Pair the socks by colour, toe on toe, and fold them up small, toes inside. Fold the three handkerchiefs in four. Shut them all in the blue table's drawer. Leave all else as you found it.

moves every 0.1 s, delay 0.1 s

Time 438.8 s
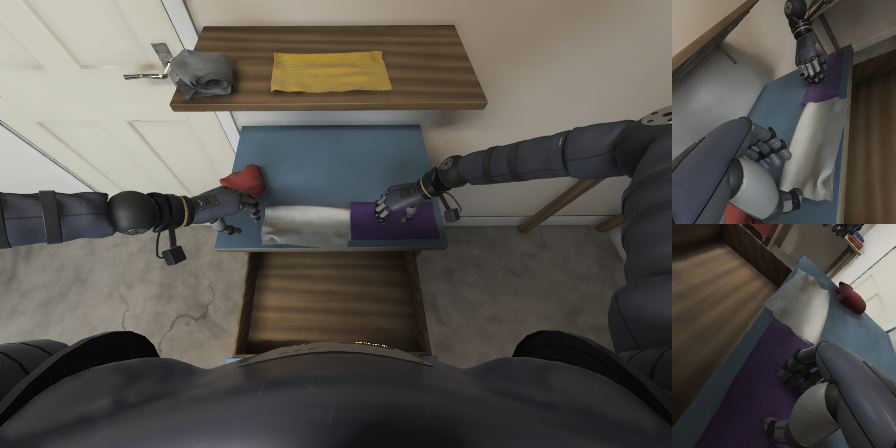C562 R543666342500600500400500499046t515516624i521577625m504577625r487578621l473579610e603559307 L448637322517598512420521443034t515478625i521428625m504428625r488428622l473426609e368547267 E500562

Rt500505500i500496500m500495500r500495500
Rt500504500i500496500m500496500r500495500l500497500
Rt500504500i500496500m500496500r500495500l500497500
R500502499t500504500i500496500m500496500r500495500l500497500
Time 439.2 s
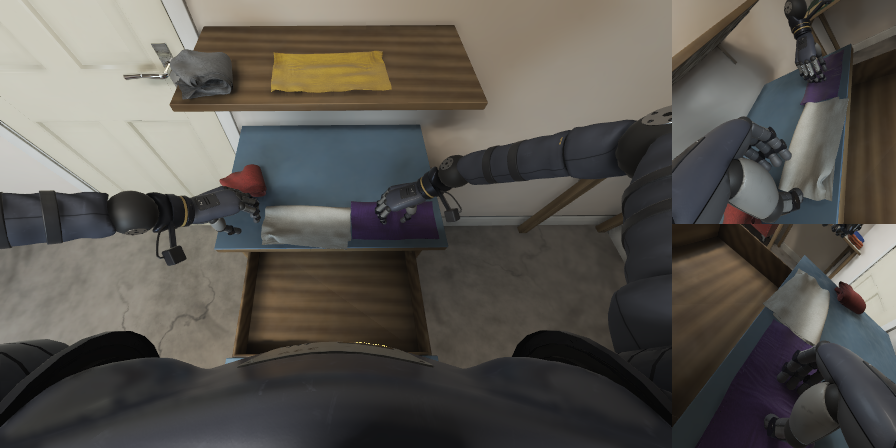C562 R543666342500600500400500499036t515521624i521572625m504572625r487570622l472575610e603559307 L448637322517598512420521443034t515478625i521428625m504428625r488428622l473426609e368547267 E500562

Rt500504500i500496500m500496500r500495500l500496500
Rt500505500i500496500m500496500r500495500
Rt500505500i500496500m500496500r500495500l500496500
Rt500506500i500496500m500495500r500495500l500495500
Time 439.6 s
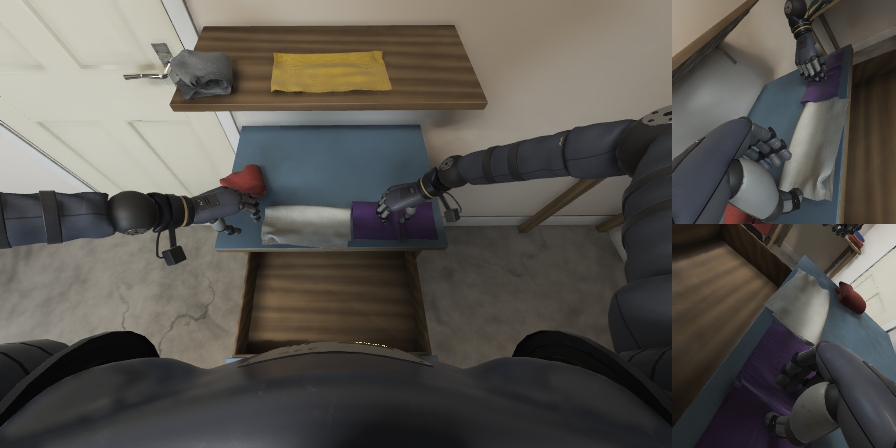C562 R543666342500600500400500499030t515523625i521569625m504567625r487565622l472571610e603559307 L448637322517598512420521443034t515478625i521428625m504428625r488428622l473426609e368547267 E500562

Rt500506500i500496500m500495500r500495500l500495500
R500503500t500507499i500495500m500495500r500495500l500494500
Rt500507499i500495500m500495500r500495500l500494499
Rt500507499i500494500m500495500r500495500l500494499
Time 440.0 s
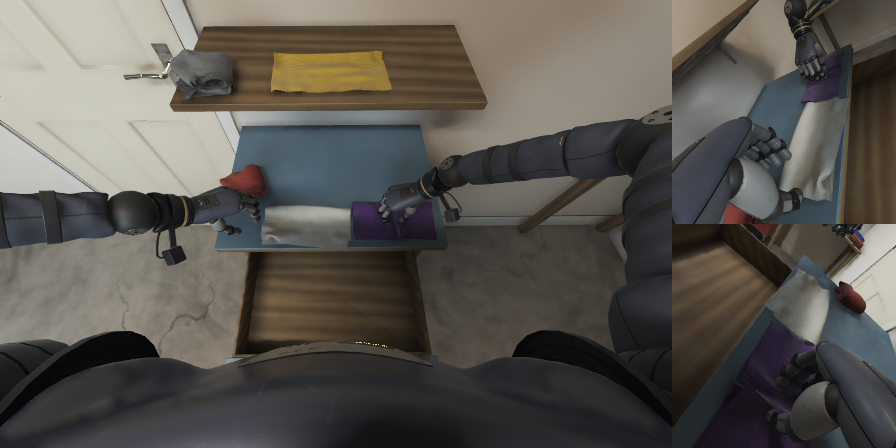C562 R543666342500600500400500499021t515527625i521565626m504561625r487558622l472565610e603559307 L448637322517598512420521443034t515478625i521428625m504428625r488428622l473426609e368547267 E500562

Ri500494500m500495500r500495500l500494500
Rt500504500i500494500m500495500r500495500
Rt500504500i500493499m500495500r500495500l500495500
Rt500504500i500493499m500495500r500494500l501494500
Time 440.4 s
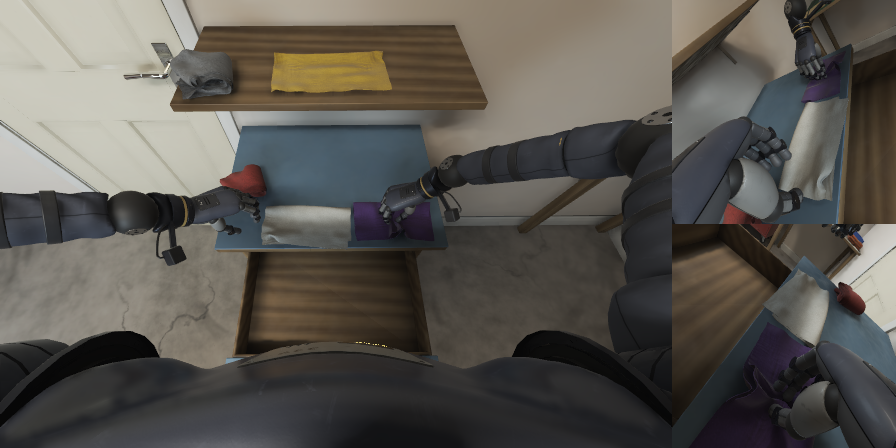C562 R543666342500600500400500499010t515532624i521559626m504555625r487552622l472558609e603559307 L448637322517598512420521443034t515478625i521428625m504428625r488428622l473426609e368547267 E500562

Rt500505500i500494500m500495500l501494500
Rt500505500i500495500m500495500l500495500
Rt500506500i500494500m500494500l500496500
Rt500507499i500493498
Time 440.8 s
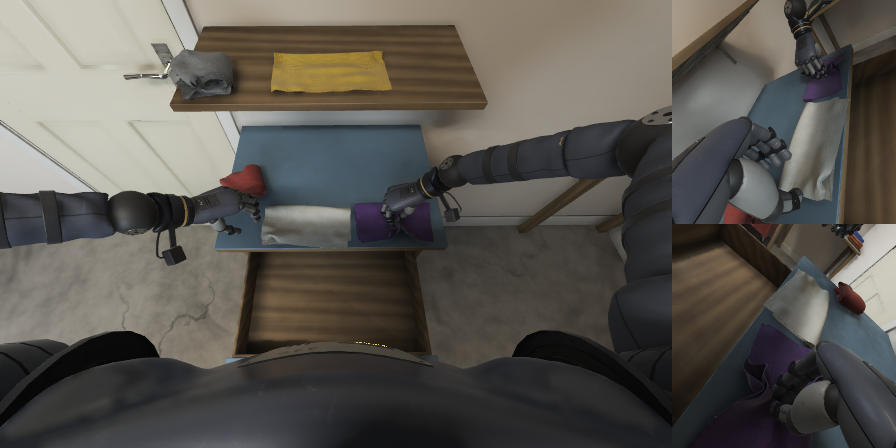C562 R543666342500600500400500499002t515535625i521553626m504550626r487547622l472551609e603559307 L448637322517598512420521443034t515478625i521428625m504428625r488428622l473426609e368547267 E500562

Rt501506499i499497499m500498499
Rt501511497i499495498m501496498
Rt501516495i499493497m501495497
Rt502517494i499492497
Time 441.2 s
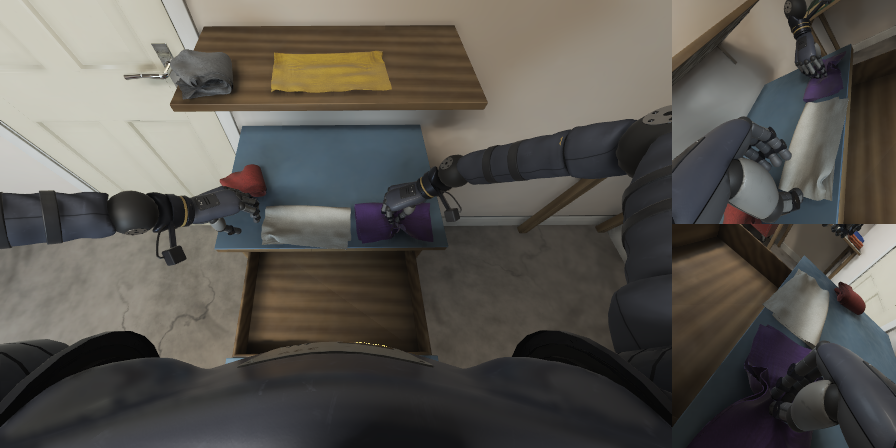C562 R543666342500600500400500499000t515536625i521551625m504549626r487547622l472549609e603559307 L448637322517598512420521443034t515478625i521428625m504428625r488428622l473426609e368547267 E500562

Rm500494497
hold
Rt501516495
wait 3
R500500499
R500496499
R500492500e505497497
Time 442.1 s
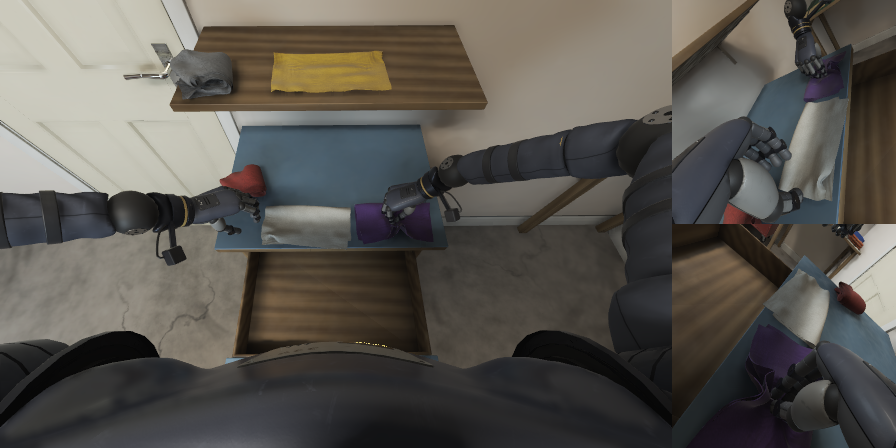C562 R543666341500600500400500499000t515537625i521550625m503550626r487547622l472549609e603558307 L448637322517598512420521443034t515478625i521428625m504428625r488428622l473426609e368547267 E500562

R500489500e506495496
R500487500t501512496e505494497
R500486500e506493497
R500485500e507494496
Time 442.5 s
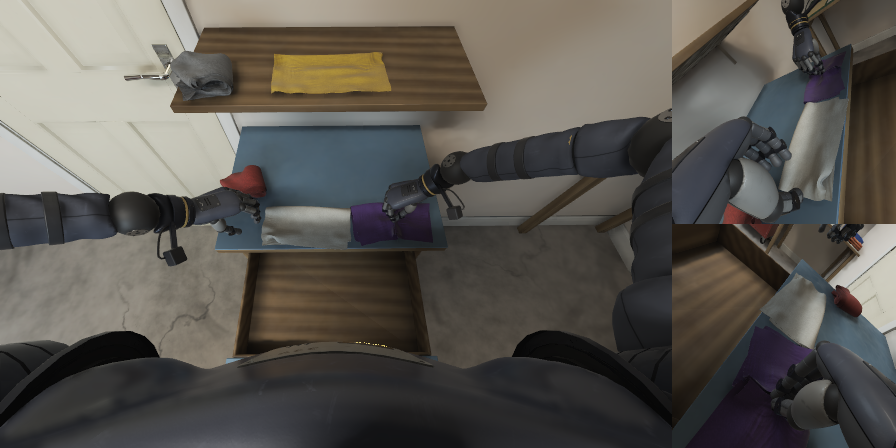C562 R543660342500600500400500499000t515540624i521549625m503549626r487547622l472549609e606556306 L448637322517598512420521443034t515478625i521428625m504428625r488428622l473426609e368547267 E500562

R500484500e507492495
R500489500
hold
hold
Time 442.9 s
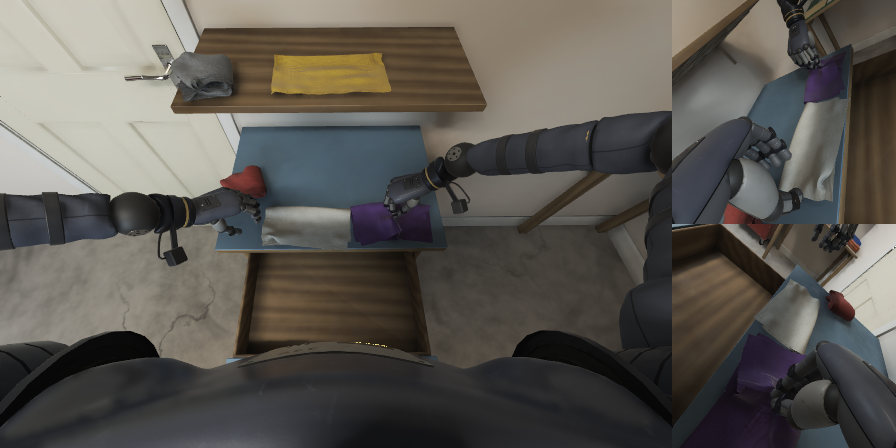C562 R543657341500600500400500499000t515540624i521549625m503550626r487547622l472549609e608555304 L448638322517598512420521443034t515478625i521428625m504428625r488428622l473426609e368548267 E500562

hold
hold
R500507500e501509499
R500514500e501518498
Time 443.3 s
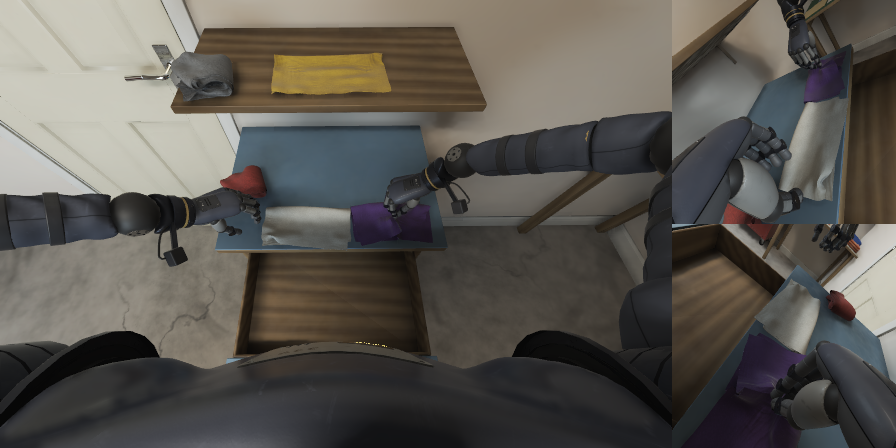C562 R543657341500600500400500499000t515540624i521549625m503550626r487547622l472549609e608556304 L448638322517598512420521443034t515478625i521428625m504428625r488428622l473426609e368548267 E500562

R501517500
R500516501
R500515500
R499511499
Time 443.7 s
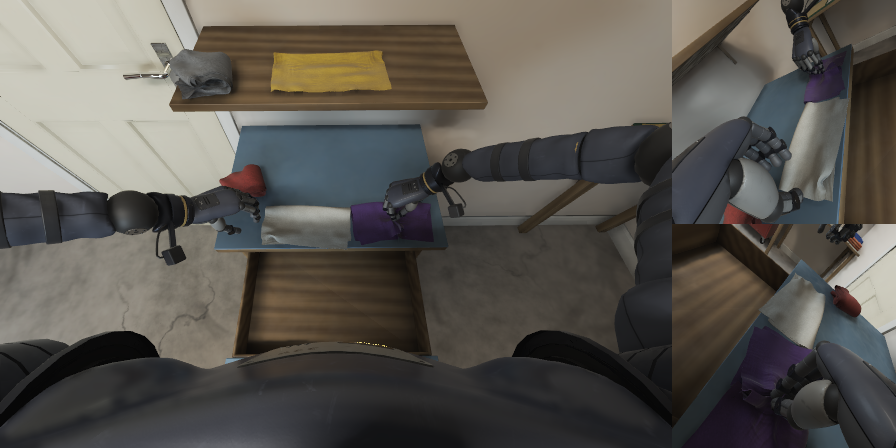C562 R543663342500600500400500499000t515540624i521549625m503550626r487547622l472549609e607562304 L448637322517598512420521443034t515478625i521428625m504428625r488428622l473426609e368547267 E500562

R500508499
R500506500
R501504500
hold
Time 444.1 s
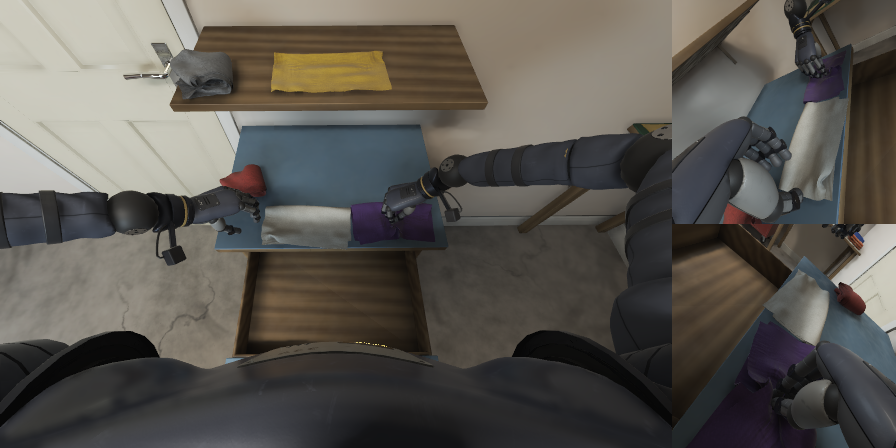C562 R543666342500600500400500499000t515541624i521549625m503550626r487547622l472549609e606563304 L448637322517598512420521443034t515478625i521428625m504428625r488428622l473426609e368547267 E500562

hold
Rt501510496i500495498m501495497
Rt500497500i501507502m500508501r499512503l496510502
Rt500472503i501532504m500532503r497532504l495530502
Rt500455501i502542502m500542501r500545501l499544497
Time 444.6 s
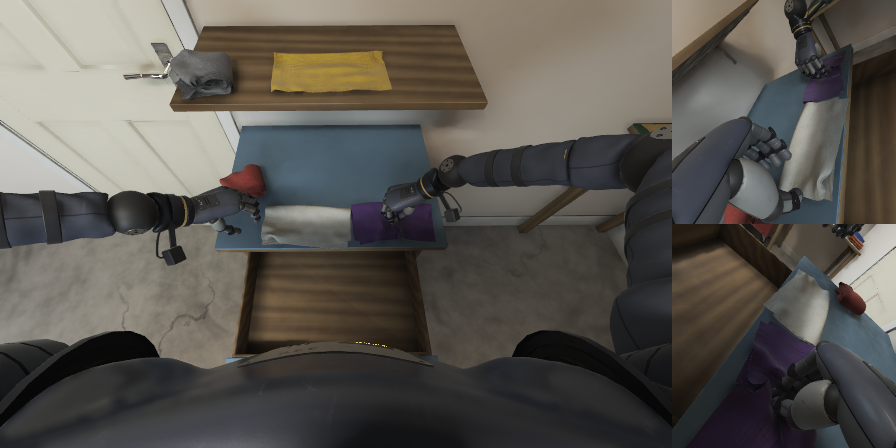C562 R543666342500600500400500499023t515527626i522564628m503565628r485568626l467569612e606563304 L448637322517598512420521443034t515478625i521428625m504428625r488428622l473426609e368547267 E500562

Rt500458499i499544498m501544498r501537497l503536494
Rt500476497i498535493m501532494r503521496l504520494
Rt500492498i498523493m501522494r501510497l503509496
Ri499510497m501513497
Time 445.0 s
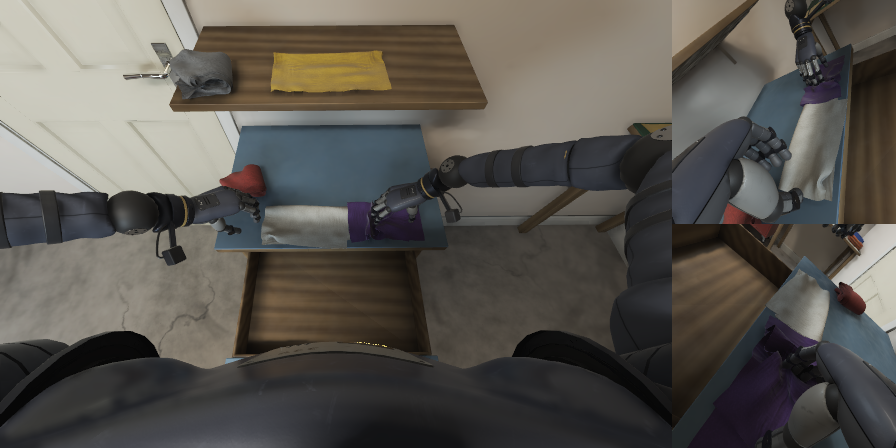C562 R543666341500600500400500499095t515495624i520605623m504604623r487598622l471598606e607564304 L448637322517598512420521443034t515478625i521428625m504428625r488428622l473426609e368547267 E500562

Rt500499500i501497501m500499501
Ri501493503m500492503
Ri501493503m499491503
Ri500496502
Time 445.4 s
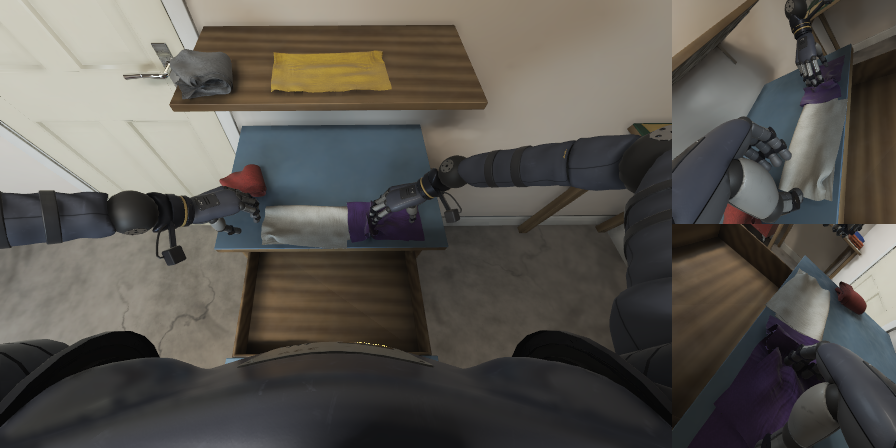C562 R543666342500600500400500499093t515494624i521602625m504602625r487600621l472600605e606563304 L448637322517598512420521443034t515478625i521428625m504428625r488428622l473426609e368547267 E500562

Ri500497501
Rm500498500
Rm500498500
hold
Rm500498501
R500499500t500504500i500497500m500494501r500495500l500497501 L502500501500501500500t500495500i500503500m500504500r500505500l500504500
R500494500t500512500i500489500m500487500r500487500l500490504 L511503504499504502500i500504500m500505500r500506500l500505500
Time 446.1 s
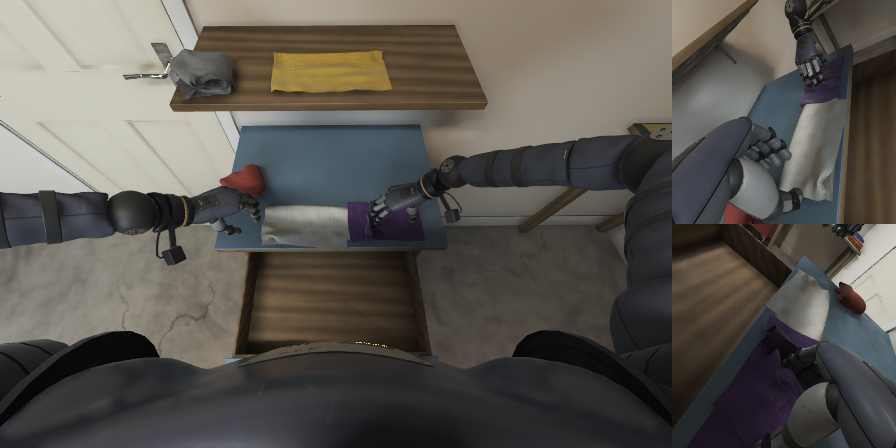C562 R543666342500600500400500499088t515495625i521598626m504598626r487599621l473599605e607563304 L448637322517598512420521444033t515477625i521429625m504429625r488429622l473427609e368547268 E500562

R501488500i500489500r500487500l500492503 L522506507498508504500t500495500m500505500r500506500l500505500
R502484500500500498500t500511500i500490500m500488500r500487500l500492503 L527508509498510504500t500496500i500504500m500504500l499504500
R504484499500500497500t500511500i500490500m500488500r500488500l500488501 L528507509498510504500t499500500i500501500m500501500
R504489498500500497500t500511500i500490500m500488500r500488500l500486501e503490499 L527507508498510504500t500492498i500503499m500502499l500502500
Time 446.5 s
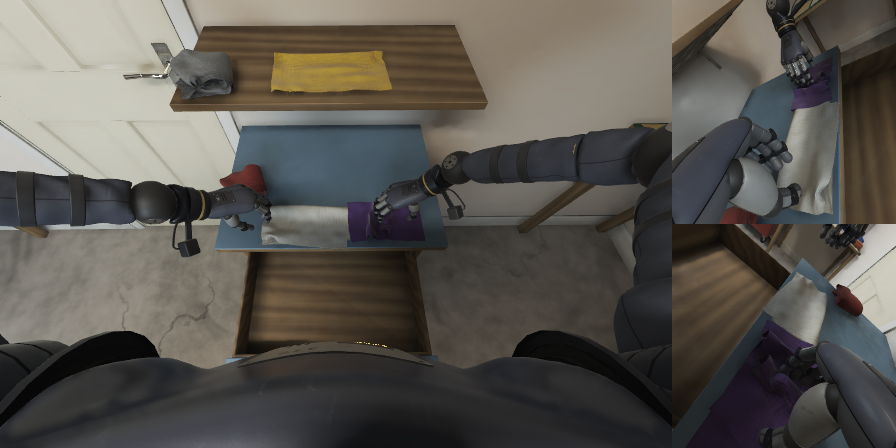C562 R544660341502600500400502499059t515509625i521584626m504582626r487582621l472586609e608557304 L458640325513599507412514454022t515472625i521434625m504435625r488435622l472432609e377544284 E500562

R504496497t500510500i500490500m500488500r500488500l500489500e504499497 L526507508498509504500t500499500i500502500m500501500
R505500497499500498500t500509500i500489500m500495500r500495500l500496500e504503496 L528508508499508504500t501494499i500502500m500502500
R505501498t500508500i500494500m500495500r500496500l500496500 L529510507499508504500t501489497i500505499m500503499
R505501499500500499500t500503500i500495500l500496500 L529511506499507504500t500502500i500500501m500499500
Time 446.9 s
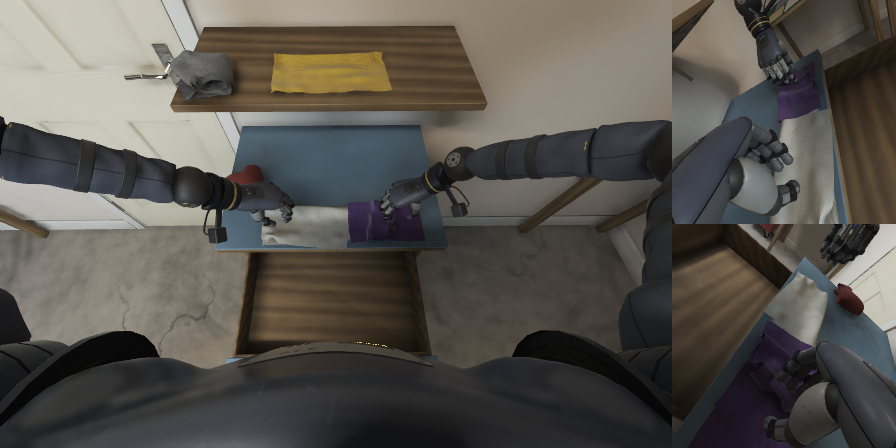C562 R546660340505600500400505499037t515520625i521572626m504572625r487572621l472576609e609558303 L469644328508600503407508465016t516467624i521436625m504436625r488435622l473433609e392542301 E500562

R505500498500500498500m500499500r500497500l500495500 L529510507500507503500i500499501m500499501
R505499498t500504499i500494499m500498500r500493500l500492500e503499498 L528510507500507503500m500498501
R504500498500500499500t500502500i500499500m500499500r501500500l500499500e503500498 L527509506499507504500
R503501498500500499500i500501500r500502500l500502500e502501498 L521507504499505503500
